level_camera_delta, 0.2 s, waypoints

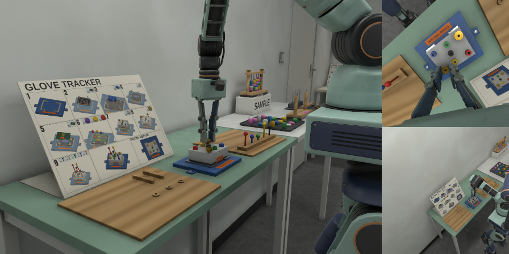R 56 248 992, 0 100 -2, -82 -1 -57, 20. Base. Camera 1147, 0 22 98, 100 -1 0

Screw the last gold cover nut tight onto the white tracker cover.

R500501500500500500515 B500500500
